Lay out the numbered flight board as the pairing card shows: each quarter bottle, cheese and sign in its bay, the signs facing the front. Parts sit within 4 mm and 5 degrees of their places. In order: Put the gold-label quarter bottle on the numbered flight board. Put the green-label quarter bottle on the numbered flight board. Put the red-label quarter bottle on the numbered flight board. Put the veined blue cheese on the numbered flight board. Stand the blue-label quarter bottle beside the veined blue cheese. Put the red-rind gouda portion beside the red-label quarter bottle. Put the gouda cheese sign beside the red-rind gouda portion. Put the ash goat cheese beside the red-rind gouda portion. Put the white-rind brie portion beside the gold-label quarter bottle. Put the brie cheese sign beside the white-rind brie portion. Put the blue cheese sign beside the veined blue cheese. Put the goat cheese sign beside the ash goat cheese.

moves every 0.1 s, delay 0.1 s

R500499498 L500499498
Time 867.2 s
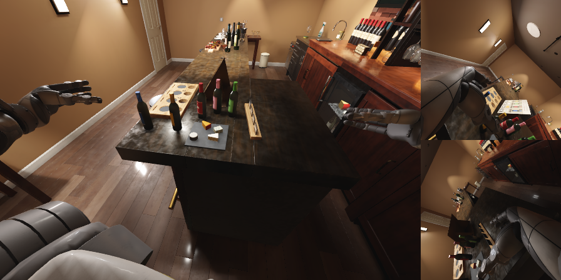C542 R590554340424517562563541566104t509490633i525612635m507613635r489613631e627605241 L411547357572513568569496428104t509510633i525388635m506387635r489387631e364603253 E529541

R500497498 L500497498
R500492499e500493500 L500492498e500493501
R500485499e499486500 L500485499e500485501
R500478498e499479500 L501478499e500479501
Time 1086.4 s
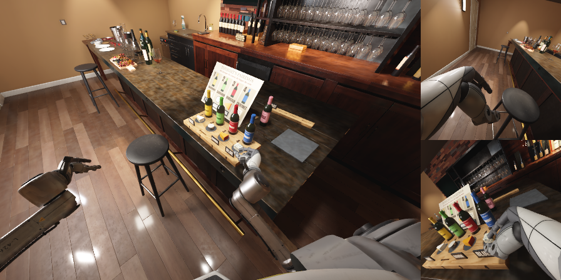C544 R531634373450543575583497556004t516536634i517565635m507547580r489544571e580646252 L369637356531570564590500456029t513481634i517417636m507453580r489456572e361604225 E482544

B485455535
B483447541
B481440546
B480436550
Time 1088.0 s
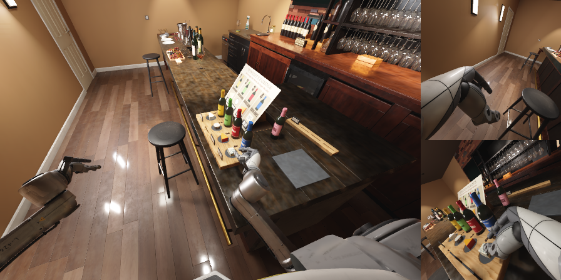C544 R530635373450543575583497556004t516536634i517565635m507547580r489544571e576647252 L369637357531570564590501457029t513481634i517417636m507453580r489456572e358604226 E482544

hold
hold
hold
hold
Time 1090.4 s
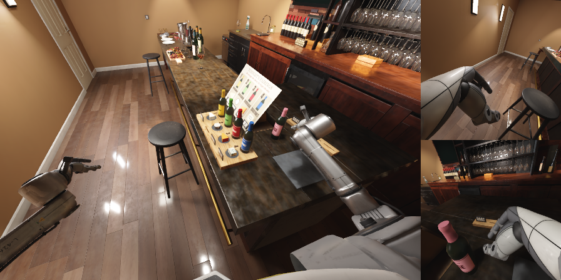C544 R614627414475578558591500541007t516534634i517567635m507547580r489544571e616615290 L369636356530570564590501456029t513481634i517417636m507453580r489456572e357604226 E482544

R538504537495503497500
R538504536495503497500
R537503536496502497500
R537504536496502497500
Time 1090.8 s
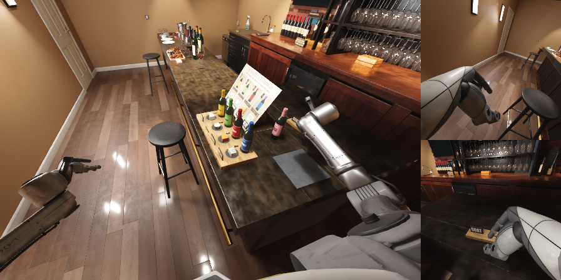C544 R628629428478582553593500538007t516534634i517567635m507547580r489544571e614606305 L369636356530570564590501456029t513481634i517417636m507453580r489456572e357604225 E482544

R535503534496503497500
R522501521
R507500507
hold
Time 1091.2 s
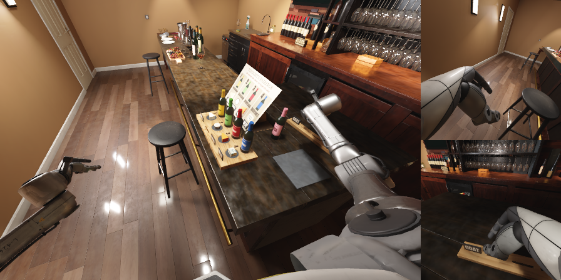C544 R639630439481585550593500536007t516534634i517567635m507547580r489544571e610599316 L369636356530570564590501457029t513481634i517417636m507453580r489456572e357604225 E482544

hold
hold
hold
R498500500
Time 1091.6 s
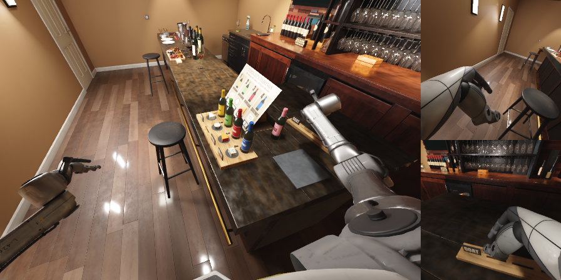C544 R639630439482585550594499535007t516534634i517567635m507547580r489544571e609599317 L369636356530570564590501456029t513481634i517417636m507453580r489456572e357604225 E482544

R497499499
hold
hold
hold
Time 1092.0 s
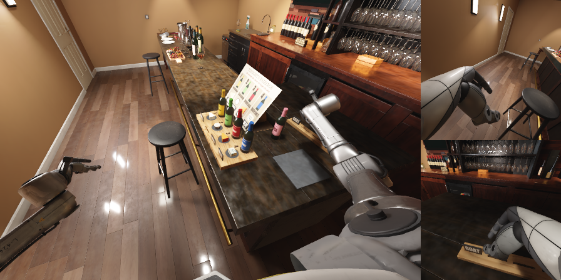C544 R639631439482585550594499535007t516534634i517567635m507547580r489544571e609599316 L369636356530570564590501456029t513481634i517417636m507453580r489456572e357604225 E482544

hold
R496512506499500500500
R493525513499501500500t500501500
R491530516
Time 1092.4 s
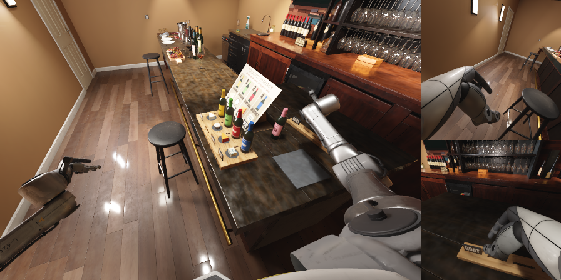C544 R638634441482585549594500535007t516534634i517567635m507547580r489544571e605600320 L369636356530570564590501456029t513481634i517417636m507453580r489456572e357604226 E482544

R492525514t500505499i500496499m500500499r500500499
R494519510t500501500i500500501m500499500r500500501
R496512506t500499500i500502500r500500501
R498505502t500503499i500498499m500500499r500499500
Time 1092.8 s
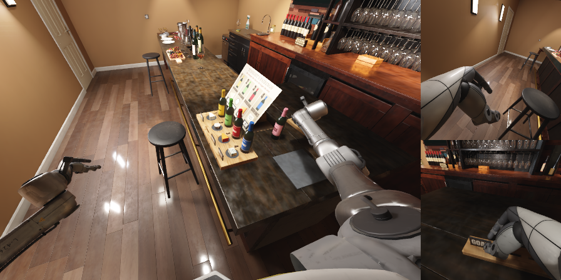C544 R636644446482585549594500535004t516536634i517566635m507547580r489544571e597599326 L369636356530570564590501456029t513481634i517417636m507453580r489456572e357604225 E482544

Rt500500501i500499500m500501500r500499500
Rt499500500r500500499
Rt500504499i501496499m500500499r500501498
Rt500502500i500499500m500500501r500501500
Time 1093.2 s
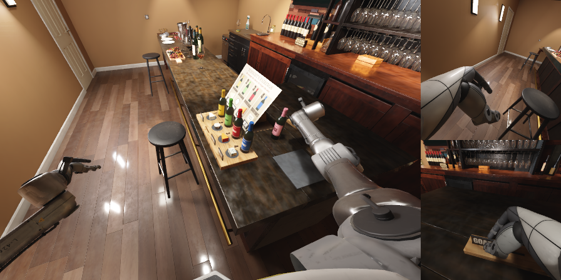C544 R635645447482585550594499535004t516536634i517565635m507548580r489543571e596599327 L369636356530570564590501456029t513481634i517417636m507453580r489456572e357604225 E482544

Rt500503501i500497501r500500501
hold
Rt500503500i500496500
Rt501505500i501493500
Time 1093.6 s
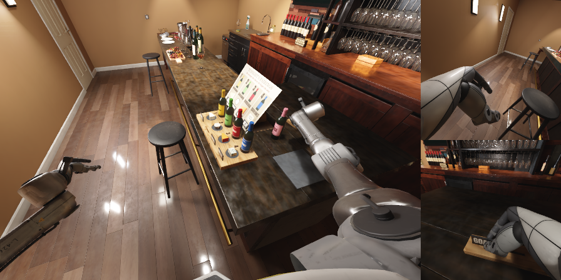C544 R635645447482585550594499535000t517540635i517562636m507547580r489543571e596599327 L369636356530570564590501456029t513481634i517417636m507453580r489456572e357604225 E482544

R500497498t501505500
R500493498t500503500i500496499
R499487498t500504498i501494497m500500499
R499481498t501510496i501492497m500500497r500500497
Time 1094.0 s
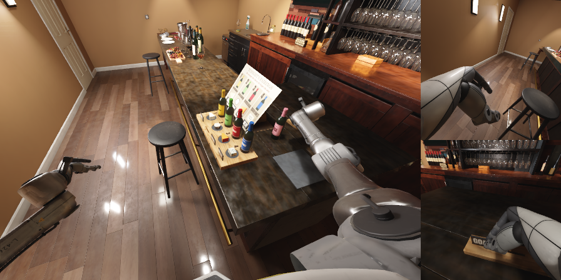C544 R635644447482585549594499534000t517541635i518557636m507547580r489543571e597599327 L369636356530570564590501456029t513481634i517417636m507453580r489456572e357604225 E482544

R500479498t502515494i502490496m500500496e507493500
R500484498t502516495i502492497r500500497e505493501
Rt502514496m500500497r500500497
Rt502514496m500500497r500500497
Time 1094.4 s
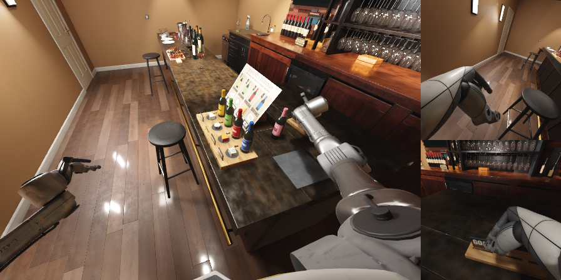C544 R635638447482585550594499534000t517540635i519555635m507548576r489543568e600597326 L369636356530570564590501456029t513481634i517417636m507453580r489456572e357604225 E482544

hold
Rt502514495i500493497m500500497r500501497
hold
R500497498m500500497r500501497
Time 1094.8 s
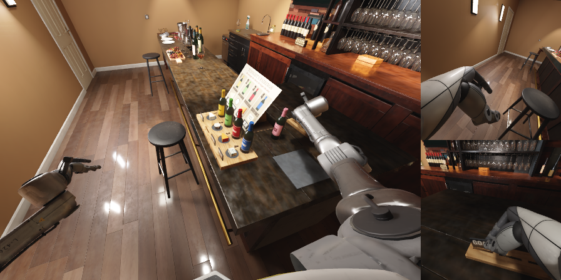C544 R635638447482585549594499535000t517540635i518555635m507548573r489544564e600597326 L369636356530570564590501456029t513481634i517417636m507453580r489456572e357604225 E482544

R500496497
Ri501493497m500500497r500501498
hold
hold
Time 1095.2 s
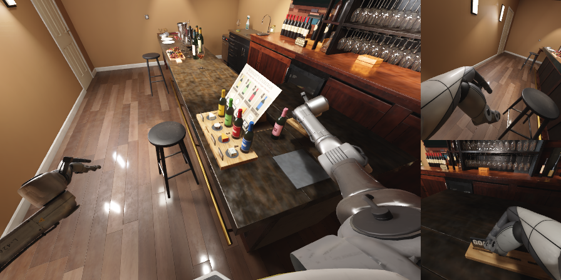C544 R635637447482585550594499535000t517540635i518555635m507548570r489545561e600597325 L369636356530570564590501456029t513481634i517417636m507453580r489456572e357604225 E482544

R497477505m500501498r500501499
R494455512500501501500
R492442515
R491444514
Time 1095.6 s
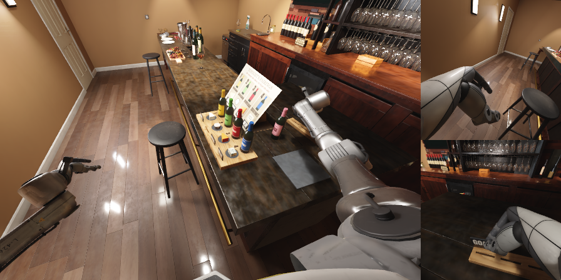C544 R634626451482585550594500534000t517540635i518555635m507549567r489546560e599590330 L369636356530570564590501456029t513481634i517417636m507453580r489456572e357604225 E482544

R491444515501501500500
R492444515
R492445514500501501500
R492445514500501501500
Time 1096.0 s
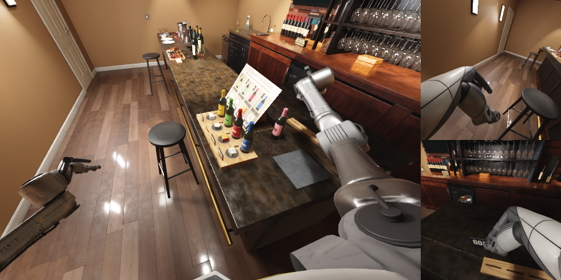C544 R631604457482584551594500533000t517540635i518555635m507549567r489546560e594577339 L369636356530570564590501456029t513481634i517417636m507453580r489456572e357604225 E482544

R490444514
R486446514501502500500
R476451513
R465459511
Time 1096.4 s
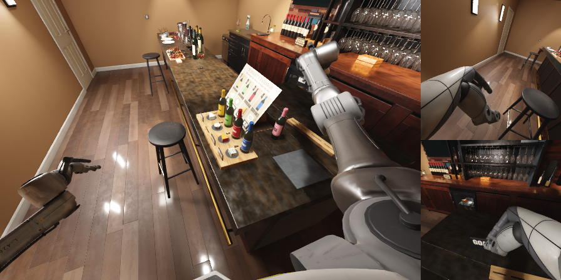C544 R627583464482584551595502531000t517540635i518555635m507549567r489546560e582557348 L369636356530570564590501457029t513481634i517417636m507453580r489456572e357604225 E482544

R454472507500501500500
R447485504500502500500t504515495i501494497
R443494502
R443499501501501501500e485516503
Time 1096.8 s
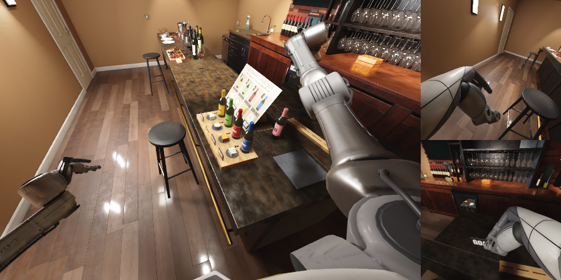C544 R608573469483584552596501529000t517540635i518555635m507549567r489546560e574556350 L369636356531570564590501456029t513481634i517417636m507453580r489456572e357604225 E482544

R443500500
R443500499
R441500498500500501500
R442500497
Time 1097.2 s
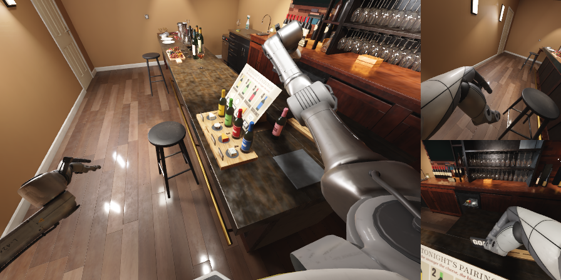C544 R585573470483583553596502528000t517540635i518555635m507549567r489546560e567562351 L369636356530570564590501456029t513481634i517417636m507453580r489456572e357604225 E482544

R443499495500501501500t504515495
R444500492t504515495i501494498
R444499490t504515495
R445499488500500501500t505515495
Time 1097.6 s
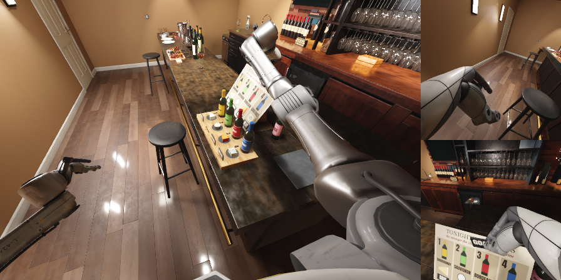C544 R561573468483583553596502527000t517540635i518555635m507549567r489546560e557565352 L369636356531570564590501456029t513481634i517417636m507453580r489456572e358604225 E482544

R445499486500501501500t505515495
R445500484t505515495
R446499483t505515495i501494497e471502499
R447500481500501501500t505515495e473502498
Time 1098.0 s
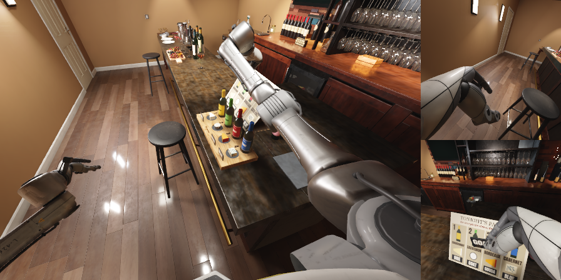C544 R538573463483583553597503526000t517541635i518555635m507549567r489546560e546568352 L369636356531570564590501457029t513481634i517417636m507453580r489456572e358604225 E482544

R448499480t505515495
R448500479t505515495
R449502478t505515495
R450507477500501501500t505515495
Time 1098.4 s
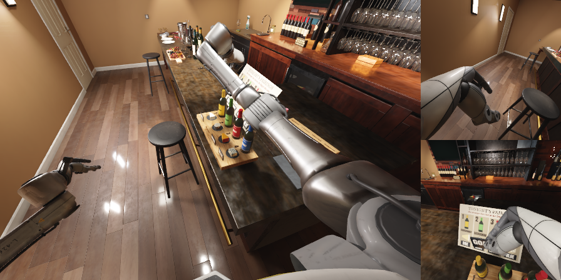C544 R516573455483582554597504525000t517541635i518555635m507549567r489546560e535571350 L369636356531570564590501456029t513481634i517417636m507453580r489456572e358604225 E482544

R456518476t505515495
R465530476t505515495
R478541477t505515495e495531489
R489548479t505515495
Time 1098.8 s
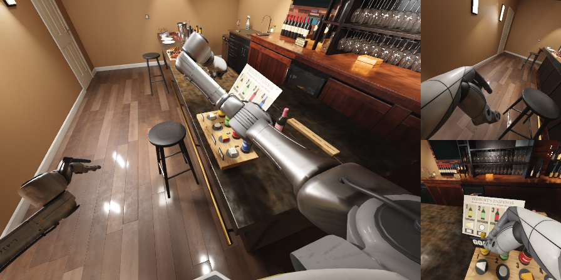C544 R499582446483582554597504524000t517541635i518555635m507549567r489546560e529580346 L369636356531570564590501456029t513481634i517417636m507453580r489456572e358604225 E482544

R497553480t505515495
R499553480t505515495
R499553480t505515495
R499553481t505515495e507532483
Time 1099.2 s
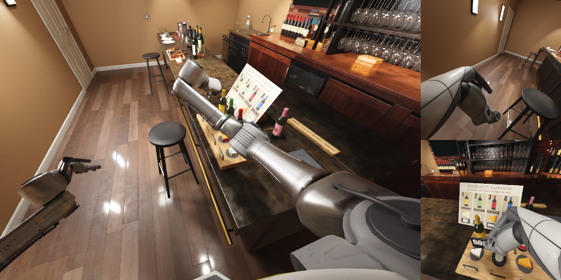C544 R496603438483582554597504524000t517541635i518555635m507549567r489546560e531597339 L369636356531570564590501456029t513481634i517417636m507453580r489456572e358603225 E482544

R500553481t505515495e507530483
R500553481t505515495e506528482
R499554481t505515495
R499549482t505515495
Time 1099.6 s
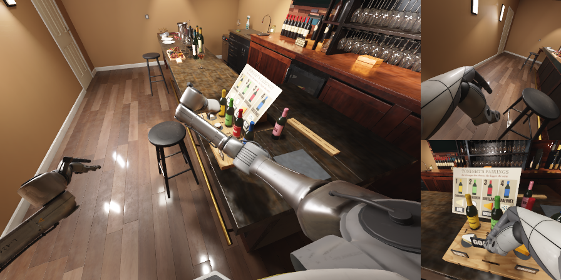C544 R495625431483582554597504524000t517541635i518555635m507549567r489546560e534609332 L369636356531570564590501456029t513481634i517417636m507453580r489456572e358604225 E482544

R500531488t505515495
R501511495t505515495
Rt505515495
Rt505515495
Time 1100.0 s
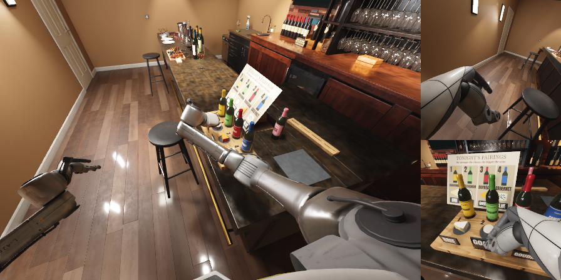C544 R495637427483582554597504524000t517541635i518555635m507549567r489546560e535614328 L369636356531570564590501456029t513481634i517417636m507453580r489456572e358604225 E482544

Rt505515495
Rt505515495
R503499499t505515495
R504499500t505515495
Rt505515495
Rt505515495
